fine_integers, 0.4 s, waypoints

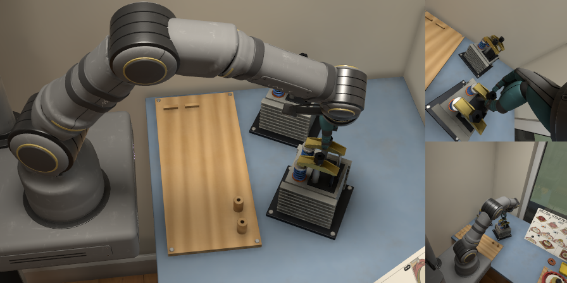R 526 41 167, -4 -13 -99, 39 91 -13, 13, tips 13 22 104, 13 57 105, 6 36 62. Base. Camera 229 -694 1071, 8 64 -77, 99 -12 0
52638,4140,16657,-6191,-30540,2069,1271,1330,2151,10441,1310,5735,10511,552,3631,6231,0,0,0

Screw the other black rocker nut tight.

52658,4158,16686,-4236,-30864,1892,1271,1317,2160,10440,1305,5705,10507,550,3638,6248,-2,-6,-2
